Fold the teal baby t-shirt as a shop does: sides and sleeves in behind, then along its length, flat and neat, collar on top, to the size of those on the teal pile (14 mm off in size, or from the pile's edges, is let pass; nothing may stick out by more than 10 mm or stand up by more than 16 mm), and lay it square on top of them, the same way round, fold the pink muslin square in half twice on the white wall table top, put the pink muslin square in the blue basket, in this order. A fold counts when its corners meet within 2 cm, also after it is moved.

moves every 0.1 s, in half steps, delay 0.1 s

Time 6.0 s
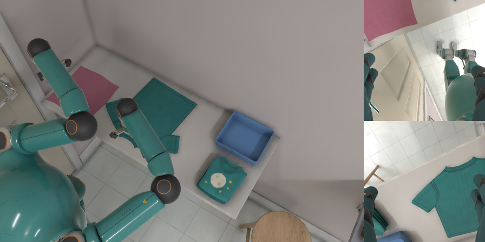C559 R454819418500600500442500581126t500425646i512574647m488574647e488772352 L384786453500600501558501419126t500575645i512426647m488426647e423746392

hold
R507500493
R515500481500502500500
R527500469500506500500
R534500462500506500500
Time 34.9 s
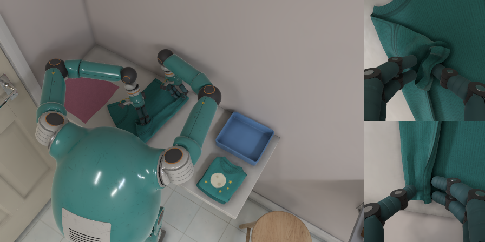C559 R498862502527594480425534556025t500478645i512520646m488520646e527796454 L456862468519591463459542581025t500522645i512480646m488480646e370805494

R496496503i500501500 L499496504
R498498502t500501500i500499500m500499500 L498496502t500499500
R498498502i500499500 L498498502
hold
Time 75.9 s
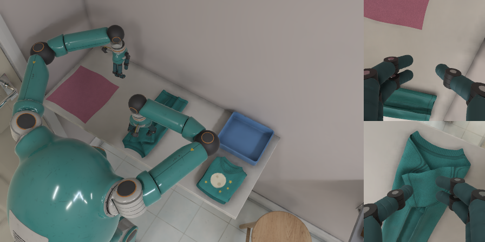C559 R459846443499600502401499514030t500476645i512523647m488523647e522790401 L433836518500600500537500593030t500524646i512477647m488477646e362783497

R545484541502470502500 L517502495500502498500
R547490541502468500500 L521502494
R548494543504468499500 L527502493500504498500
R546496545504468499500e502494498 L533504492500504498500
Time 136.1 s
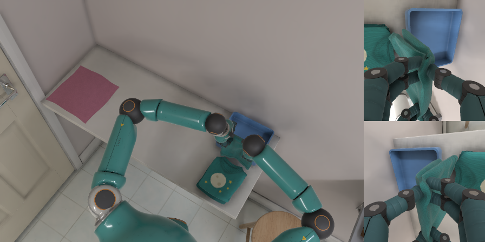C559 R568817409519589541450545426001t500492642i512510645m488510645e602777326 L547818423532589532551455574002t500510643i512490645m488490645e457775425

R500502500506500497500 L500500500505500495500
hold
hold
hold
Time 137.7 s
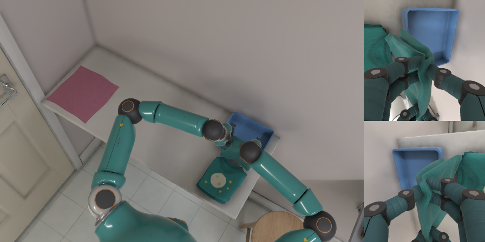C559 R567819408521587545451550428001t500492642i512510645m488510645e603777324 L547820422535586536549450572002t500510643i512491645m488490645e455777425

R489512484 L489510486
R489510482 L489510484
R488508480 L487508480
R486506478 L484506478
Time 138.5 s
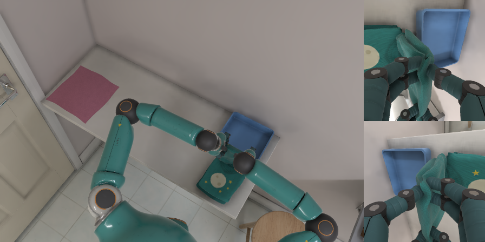C559 R561823400521586546451550428001t500492642i512510645m488510645e604778322 L541824414535586536549450572002t500510643i512491645m488490645e453778426

R484510474 L482512475500500502500
R482514475 L482514475
R482516475 L482516477
R482516477 L484516476
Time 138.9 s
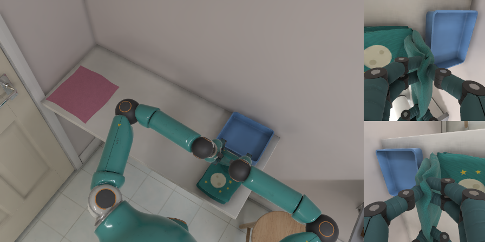C559 R558825394521586546451550429001t500492642i512510645m488510645e605779322 L537826408535587536549450572002t500510643i512491645m488490645e453779426

R484518476 L484516478
R484520478 L484518478
R487520480 L485520480
R487520480 L487520480
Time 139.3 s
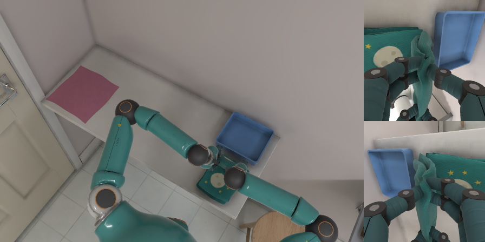C559 R554829389521586546451550429001t500492642i512510645m488510645e605781322 L533830404535587536549450572002t500510643i512491645m488490645e452780426

R487518482 L487520482
R487518484 L487520484
R489518486 L489518486e502502500
R489518486 L491518485
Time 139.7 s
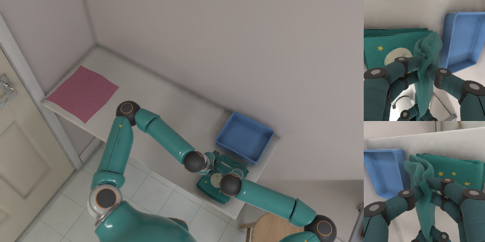C559 R551833385521586546451550428001t500492642i512510645m488510645e605783323 L531834400535587536549450572002t500510643i512491645m488490645e453783427

R492518487 L492516487
R492516489 L490518489
R492514491 L492514491
R494512491 L495512493
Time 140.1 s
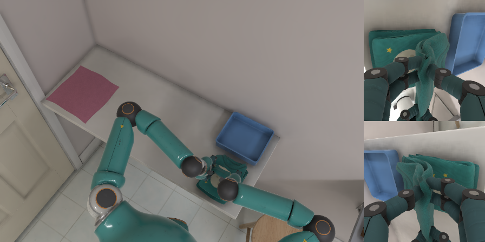C559 R549837383521586546451550429001t500492642i512510645m488510645e605785323 L529838397535587536549450572002t500510643i512491645m488490645e453784427

R497510492 L495510495
R497508496 L497508494
R498506498
hold
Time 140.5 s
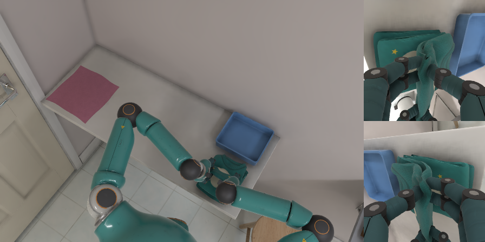C559 R548839381521586546451550429001t500492642i512510645m488510645e604787324 L528840396535587536549450572002t500510643i512491645m488490645e454785426

hold
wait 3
R500502498 L498504500
R497506496 L498506498
R495510493 L495510495
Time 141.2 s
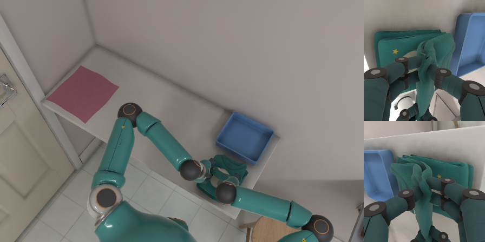C559 R548840381521586546451550428001t500492642i512510645m488510645e604787324 L528840395535587536549450572002t500510643i512491645m488490645e454786427

R494514491 L495514493
R494518491 L492520491
R492522491 L492522489
R492524489 L492524489
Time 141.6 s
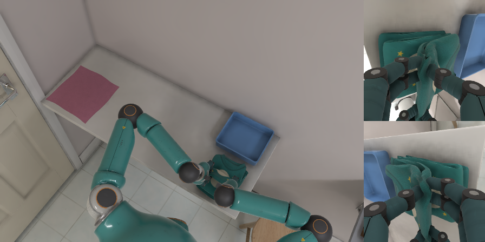C559 R547843379521586546451550429001t500492642i512510645m488510645e604789324 L526843394535587536549450572002t500510643i512491645m488490645e454788427

R492524489 L492526489
R494524489 L492526491
R494524491 L495524493502500500500
R495522493 L495522493
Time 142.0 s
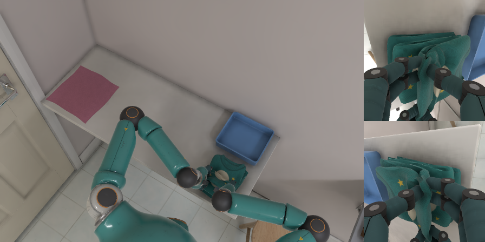C559 R545848377521586546451550428001t500492642i512510645m488510645e604793325 L525849392535587536549450572002t500510643i512491645m488490645e455791426

R495518495 L495518495
R497514496 L497512496
R499510496 L498508498
L498506498
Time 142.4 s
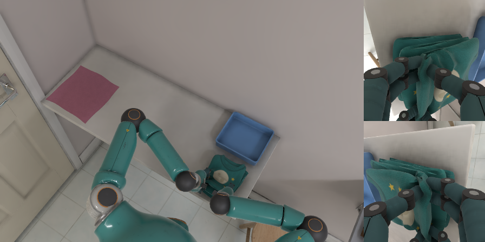C559 R544852376521586546451550429001t500492642i512510645m488510645e603796326 L524853391535586537549450571002t500510643i512491645m488490645e456794426

hold
hold
hold
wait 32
R500502500496500501500 L500500500496500503500
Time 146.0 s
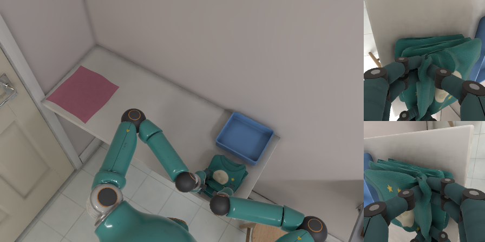C559 R544852376521586546451550429001t500492642i512510645m488510645e603796325 L524853390535586537549450571002t500510643i512491645m488490645e456795426

R498502498494500503500 L500500498492500503500
R498502498493500505500 L500502498493500505500
R500502498493500505500 L500504498493500505500
L500502498
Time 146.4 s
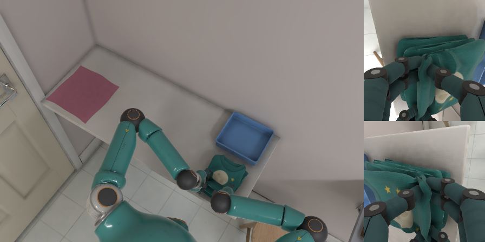C559 R544853375519589542450545426001t500492642i512510645m488510645e603796325 L523854390532589533551455573003t500510643i512491645m488490645e455794426

R500500498498500502500
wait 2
L500500500
hold
Rt500524486i500480490 Lt500474484
R500500500498500500500t500515492i500488494m500487494 L500500500498500502500t500483490i500513493m500514493
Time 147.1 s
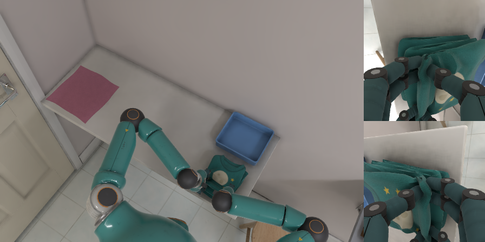C559 R544853375518590541449544426001t500492642i512510645m488510645e604796325 L523854390531589532551456574003t500510643i512491645m488490645e455794426

R500500500496500503500t500497500i500503500m500503500 L500500500496500503500t500502499i500497499m500497499
R500498500494500503500t500483503i500514502m500514502 L500498500494500503500t500515502i500485501m500486501
R500498500493500505500t500481504i500516502m500516502 L500498500493500505500t500518503i500483502m500484501
R500498500493500505500t500481503i500516501m500515501 L500498500493500505500t500518503i500484502m500484501
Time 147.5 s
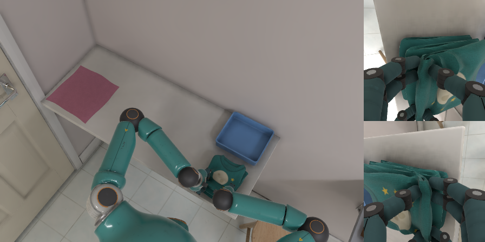C559 R544853375516591538449540424016t500484644i512516646m488517646e604795325 L523854389529591529552459575016t500516644i512484645m488483646e454794426

R500498498493500505500t500492501i500507500m500507500 L500498500493500505500t500509501i500493501m500493501
R500498500493500505500t500498500i500502500m500502500 L500498500493500505500t500502500i500498500m500499500
R500498500493500505500t500502500m500499500 L500498500492500503500i500501500
R500498500495500505500 L500498500492500503500
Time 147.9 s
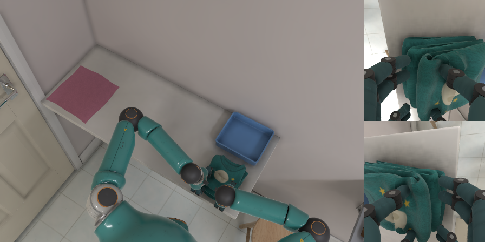C559 R544852375513594532447534422038t500472646i512527646m488527647e604794324 L523853389526594524553466577038t500528646i512473646m488473647e454793427

R500498500496500503500i500499500 L500500498494500503500t500499500
hold
L500500500
hold
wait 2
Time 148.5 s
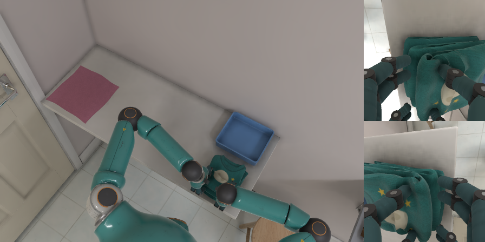C559 R544852374511595530446531422035t500473646i512526646m488526647e605794323 L523853389524595521554469578036t500527645i512474646m488474646e453793427

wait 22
R498494498491500506500 L497494496491500506500
R493490497484500511500 L495490493484500511500
R493488495480500513500e502486498 L492488491480500515500
R494492491476500516500e502488498 L492490491478500516500
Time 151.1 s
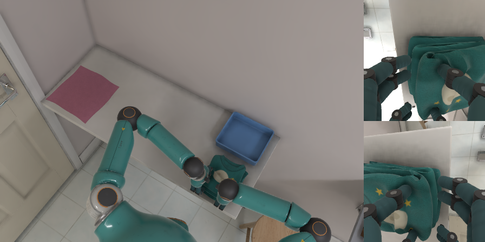C559 R543851374506597523445522419035t500473646i512526646m488526647e605793323 L522852388519597514555478580036t500527645i512474646m488474646e452792427

R495492493477500518500 L497492492476500514500
R495498493476500516500 L497498492476500516500
R497502494480500513500 L497500494478502514500
R497508494480500513500 L497508494480502513500
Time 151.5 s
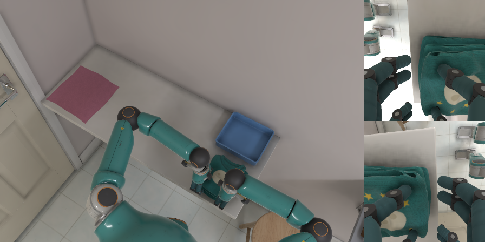C559 R541850372495600505444501417035t500473646i512526646m488526647e605792323 L521850386507600497556498583036t500527646i512474646m488474646e452792427

R497510494482500513500 L497510496482500513500
R497510496486500511500 L499510496486500511500
R500510498489500508500 L500508498489500508500
R500508498491500506500 L498508498491500506500
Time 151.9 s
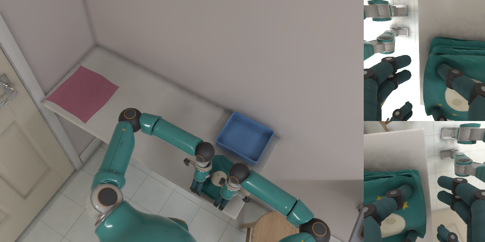C559 R541852370486599493444486418035t500473646i512526646m488526647e605795323 L520853385499599484556514582036t500527646i512474646m488474646e453794427

R500508498 L498508498
R499510496 L500508498
hold
hold
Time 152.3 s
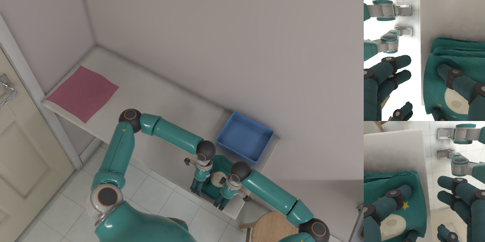C559 R541852370484598491444484419035t500473645i512526646m488526647e604795324 L520853385497598482556517581036t500527645i512474646m488474646e453796427

L498506498
R500508498
Rt500499500
hold
Lt500501501
Rt500494501i500504500m500504500 Lt500506501i500495500m500496500
R500504498t500483501i500513500m500513500 L500502500t500516501i500487500m500487500
R500500498t500471500i500521500m500521500 L500498500t500528500i500479500m500479500
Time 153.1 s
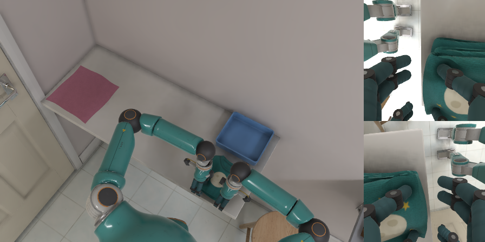C559 R541852370484598491444484419035t500474645i512526646m488526647e604796324 L520853384498598482556517581036t500527645i512474646m488474646e453796427

R500492500500500500500t500461498i500525500m500525500 L500492502t500538498i500476500m500475500
R502486502t500463496 L500486502502500500500t500535496i500482500
R505480503502500498500t500472495 L501480504t500527495
R505474503504500497500 L501474504504500497500e498476500
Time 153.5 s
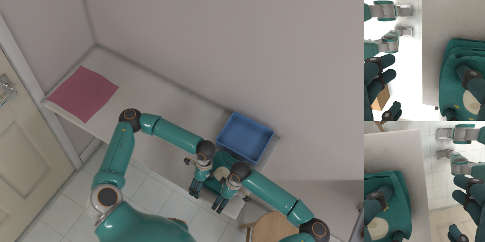C559 R540850370484598491444484418093t500440644i512550647m488550647e604795324 L520851384497598482556516581093t500560645i512450647m488450647e453795427

R505468505504500497500t500504502 L501470506504500497500t500495501
R507466507504500497500t500515504 L503466508504500497500t500486504
R510464511504500497500t500517504 L504466512504500497500t500484504
R512464512504500497500 L507464515506500497500
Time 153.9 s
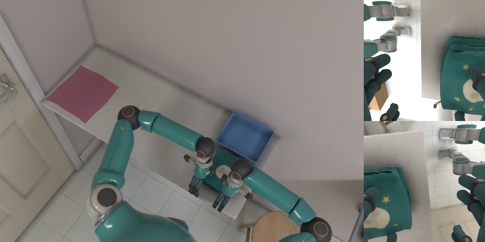C559 R542844371486599494444487418103t500433643i512554647m488554647e605791323 L520845386499599484556513582102t500566643i512446647m488446647e453790427

R517462515504500497500 L507464519506500497500
R519464517506500497500 L508462523504500497500t500498500
R521466519506500497500 L508464525504500497500
R522466521506500497500 L508468525506500497500
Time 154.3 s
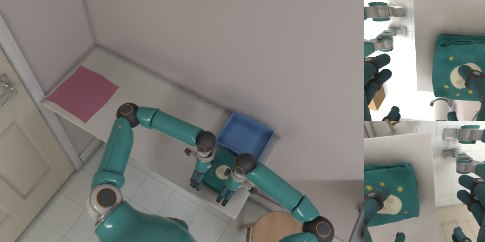C559 R545836374488599497444491418093t500444645i512554647m488554647e605786323 L522837390501599488557509582093t500556646i512446647m488446647e452785427

R522470523504500497500 L509470527506500497500
R522472523503500495500 L509472527504500497500
R522476521503500495500 L511474527504500497500
R521478519506500497500e500482498 L509476527506500497500
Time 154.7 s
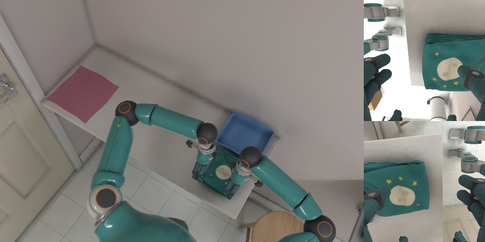C559 R550829379491600500444495418093t500444645i512554647m488554647e604783323 L524830396503600491557505582092t500555645i512446647m488446647e452782427

R521482519e499482496 L508480525e496486501
R519484517504500497500e498488500 L508484521504500497500e496486499
R514486514 L507486519
R512490510502500498500 L505492515502500498500
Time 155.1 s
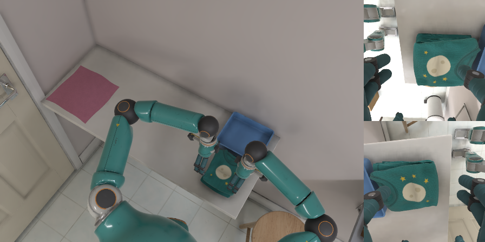C559 R555825383493600503444498417093t500444645i512554647m488554647e604779323 L526825401505600494557502582092t500555645i512446647m488446647e452779426

R510494509 L504494512502500498500
R507494507502500500500 L503494508
R503498504
hold
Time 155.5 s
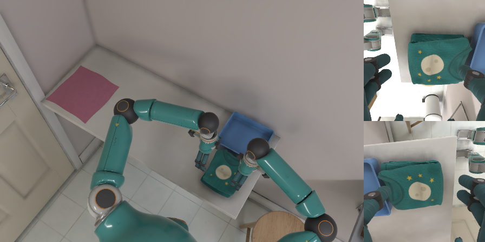C559 R557823385493600504444500417093t500444645i512554647m488554647e604779323 L527824404507600495557500582092t500555645i512446647m488446647e451778426

hold
R499514508 L507514503502498500500
R499528516502498498500 L515528508502496500500
R500538522502496498500 L520538509502496500500
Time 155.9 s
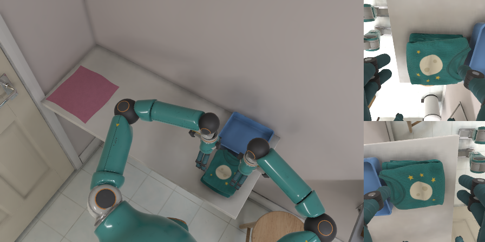C559 R557825386493600504444500417093t500444645i512554647m488554647e604779323 L528826404507600496556499583092t500555645i512446647m488446647e452778426

R498540523502494498500 L520540511502496498500
R498542523504494499500 L520544511502494498500
R497544521504496499500 L518546509502494498500
R499546518504496497500 L515544508504496497500
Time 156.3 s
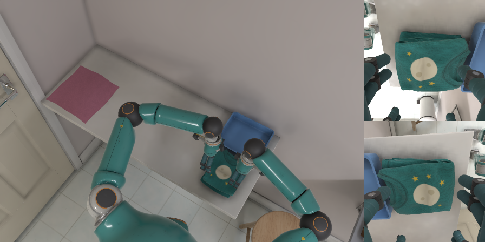C559 R556833391494600506447502415093t500444645i512554647m488554647e602784326 L532835406508600497553498585092t500555645i512446647m488446647e455783426

R498546514502496498500 L513544506504496499500
R500542510502496500500 L509542505502496500500
R499538506502496500500 L507536503502496498500e502512500
R499526504 L504528501
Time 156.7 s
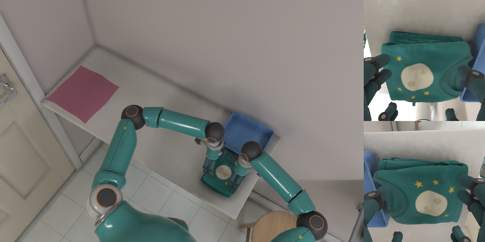C559 R556843394495600507450504414093t500444645i512554647m488554647e602789328 L534844408509600500550496586092t500555645i512446647m488446647e456788426

R500518502 L500518500
R502518500 L500516500
R500520498 L500518500
R500520498 L500522500
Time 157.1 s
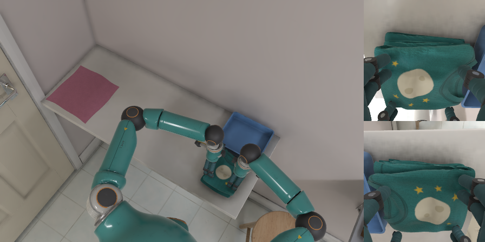C559 R556848395495600508450504413093t500444645i512554647m488554647e601792328 L535848408509600500550495587092t500555645i512446647m488446647e456790426

R500520500 L500522500
R500518500e500502500 L500518500
R500514500t500503501i500496500m500496500 L500514500
R500506500t500510501i500491500m500491500
